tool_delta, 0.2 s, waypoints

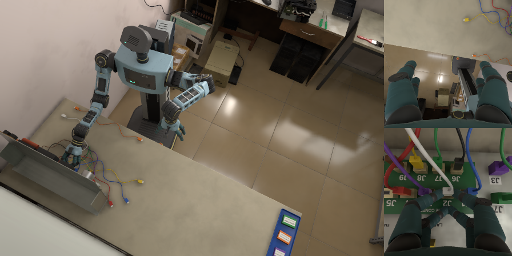R -574 1588 545, -34 54 -77, 92 2 -39, 10, tips 19 -13 129, 19 13 130, -19 5 130, -19 -4 129. L 0 1269 628, 0 100 0, -96 0 28, 112, tips 19 66 131, 19 -66 131, -19 -66 131, -19 66 131. Base. Camera 1730, 8 89 46, 100 -8 0

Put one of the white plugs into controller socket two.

R496499511499498499490t500533478i500452452m500456450r500544451 L500500500500500500500 B500500500
